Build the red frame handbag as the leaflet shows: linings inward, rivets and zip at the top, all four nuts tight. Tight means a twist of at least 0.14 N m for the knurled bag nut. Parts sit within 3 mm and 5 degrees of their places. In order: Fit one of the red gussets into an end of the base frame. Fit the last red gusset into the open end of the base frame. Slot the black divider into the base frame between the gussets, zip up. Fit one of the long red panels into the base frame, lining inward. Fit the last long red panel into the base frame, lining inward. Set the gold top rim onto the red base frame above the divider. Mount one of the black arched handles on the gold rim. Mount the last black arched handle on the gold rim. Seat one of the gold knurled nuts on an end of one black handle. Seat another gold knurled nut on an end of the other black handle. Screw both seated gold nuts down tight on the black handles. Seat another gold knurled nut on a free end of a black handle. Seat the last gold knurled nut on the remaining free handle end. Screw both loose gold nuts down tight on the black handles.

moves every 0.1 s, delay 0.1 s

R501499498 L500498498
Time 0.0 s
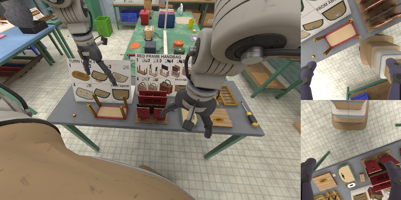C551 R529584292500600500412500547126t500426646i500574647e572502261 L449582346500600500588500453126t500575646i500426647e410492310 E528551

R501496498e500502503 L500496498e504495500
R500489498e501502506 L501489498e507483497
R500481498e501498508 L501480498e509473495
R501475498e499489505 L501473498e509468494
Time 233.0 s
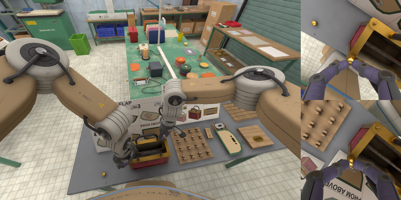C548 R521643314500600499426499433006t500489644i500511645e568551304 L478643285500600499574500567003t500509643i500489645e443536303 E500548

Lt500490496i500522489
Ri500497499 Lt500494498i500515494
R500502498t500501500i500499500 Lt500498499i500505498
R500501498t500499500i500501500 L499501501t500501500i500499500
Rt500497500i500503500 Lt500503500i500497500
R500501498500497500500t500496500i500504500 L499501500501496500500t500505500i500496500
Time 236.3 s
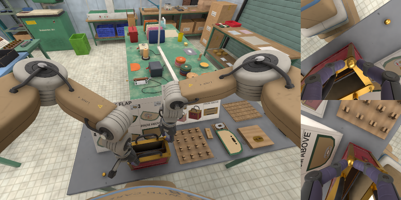C548 R522644313500600500555500416008t500487645i500511645e565542304 L478645284500600500406500535019t500517646i500482646e437547303 E500548

Lt500501500i500504500
Li500504500
Li500504500
hold
Rt500521489i500471484 L498501499501502501500i500504501
Rt500517492i500477488 L498501499501515501500t500491497i500511496
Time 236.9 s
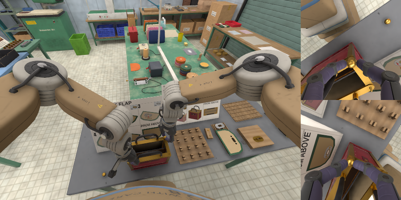C548 R522644313500600500555500416008t500487645i500511645e565542304 L478645285501600500406501535016t500518646i500485646e437547303 E500548

Rt500512495i500483493 L498501499500527501500t500482492i500524488
Rt500507498i500489496 L498501499500523501500t500475488i500533480
Rt500503500i500495499 Lt500477489
Rt500502500i500497500 Li500533481
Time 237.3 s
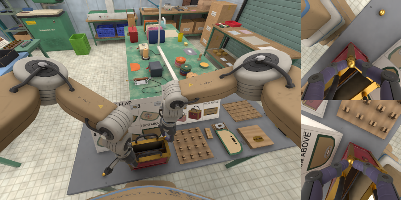C548 R522643313500600500555500416007t500488645i500511645e565542304 L478645285500600500419500559011t500515645i500487645e438546303 E500548

Lt500478489
Rt500503499i500496499 L498500498500502500500
L498500498500508500500
L498500498500513500500
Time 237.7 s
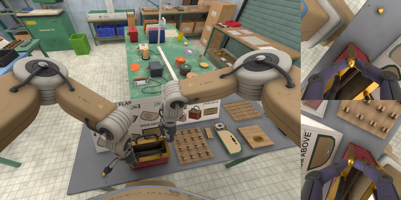C548 R521643313500600500555500416008t500487645i500512645e565542304 L478645285501600501422500562010t500515645i500487645e438546303 E500548

L498500498500511501500
hold
hold
Rt500502499i500496499 Lt500483492i500525487
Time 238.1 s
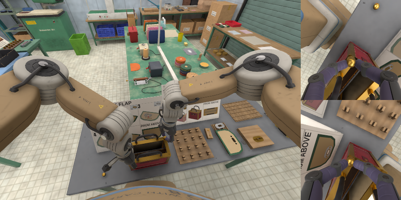C548 R521643313500600500555500416009t500486645i500512645e565542304 L478645285500600501428500569011t500515645i500487645e438545303 E500548

Rt500501500i500499500 Lt500494498i500509497
Rt500499500i500501500 Lt500501500i500499500
Rt500497500i500503500 Lt500503500i500497500
Rt500496500i500504500 Lt500503500i500497500
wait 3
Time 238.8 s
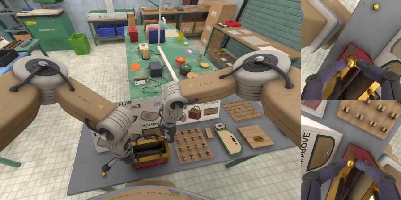C548 R522644313500600500555500416017t500482645i500516645e565543303 L478645285500600501428500569017t500518645i500484645e438545303 E500548

Li500499501
hold
hold
Li500498501
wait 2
R499499499t500503501i500498501 L498500498t500497501i500496502
L498500498499500500500
Rt500503501i500497501 Lt500496501
R499499498t500501500i500499500 Lt500495500i500497501
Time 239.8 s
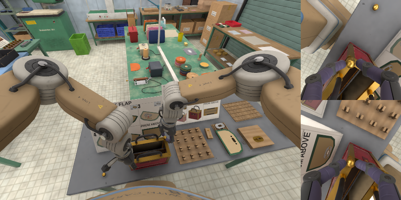C548 R521644313500600500555500416015t500484646i500516646e564543303 L477645285500600500428500569016t500516646i500483645e437545303 E500548

Rt500509496i500486494 L499501498t500499500i500499501
Rt500519491i500473486 Lt500491496i500513496
Rt500524487i500465479 Lt500482490i500526488
Ri500467481 L499501498500503500500t500475486i500534481
R500500499t500523488 L499500498500514500500i500533482e502496500
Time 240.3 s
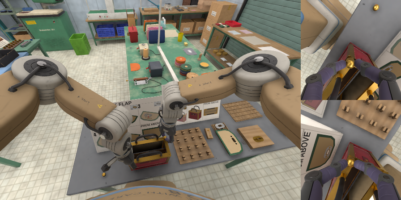C548 R521644313500600500555500416009t500487645i500512645e564542303 L477645285500600500428501570012t500513645i500485645e437546303 E500548

L499500497500525501500
L499500497500520501500
L499500498500509500500i500532483
hold
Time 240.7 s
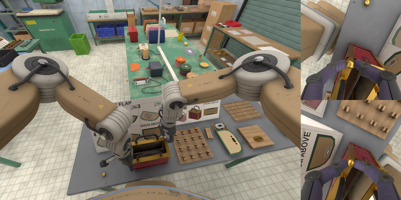C548 R521644313500600500555500416009t500487645i500512645e564542303 L477645284500600500447500585010t500513645i500486644e438544303 E500548

hold
Rt500517492i500475487 Lt500482491i500525488
Rt500506498i500491497 Lt500494498i500509497
Rt500499500i500501500 Lt500501500i500499500
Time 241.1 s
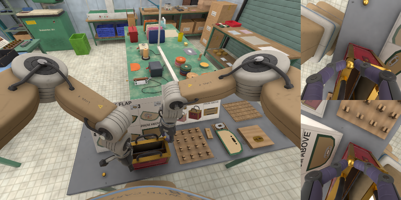C548 R521644313500600500555500416009t500487645i500513645e564542303 L477645284500600500448500585011t500513645i500485645e438544303 E500548

Rt500497500i500503500 Lt500503500i500498500
Rt500497500i500503500
hold
Ri500501500
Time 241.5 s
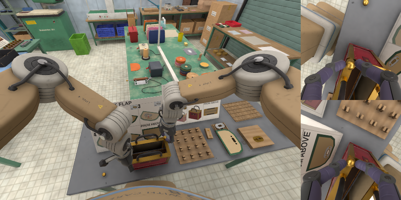C548 R521644313500600500555500416017t500483645i500516646e564543303 L477645284500600500448500585016t500516645i500483645e438544303 E500548

hold
Rt500498500i500502500
Ri500503501
R500498499501497500500t500497501
R500499499501483500500i500502501
R500499499500467500500
R500499498500457500500i500501500
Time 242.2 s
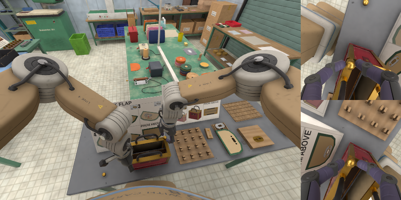C548 R521644313500600501567501426023t500480646i500519646e563541303 L477645284500600500448500585016t500516645i500483645e438544303 E500548

R500498498500458500500e492488499
R501498499500473500500
Lt500499500
hold
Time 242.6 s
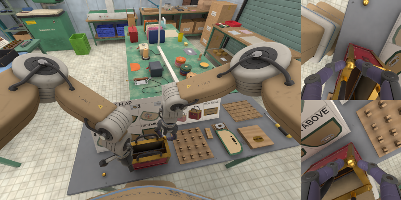C548 R521644313500600500594500465024t500479646i500520646e562538303 L477645284500600500448500585016t500516645i500483645e439544303 E500548

hold
R500501499 L501496499t500497501i500501502
R500502499 L501494499
L501495498501500500500t500502500i500502501
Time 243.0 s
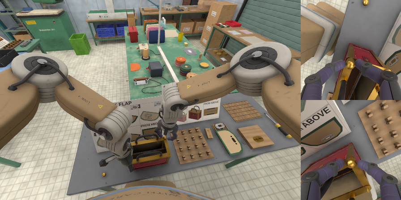C548 R521645313500600500593500465024t500480646i500520646e562538303 L477645284500600500448500585016t500515646i500482647e439543303 E500548

Rt500499500 L501497498i500505500
R501500498 Li500506500
hold
Rt500499500 Lt500491497i500513494
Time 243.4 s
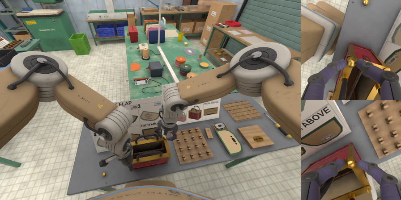C548 R521645313500600500593500464024t500479646i500520646e562538303 L478644284500600500448500585015t500517646i500485648e439543303 E500548

Lt500481492i500526486
Rt500504500i500495500 Lt500475488i500535478
R500501499500500499500
Lt500477488
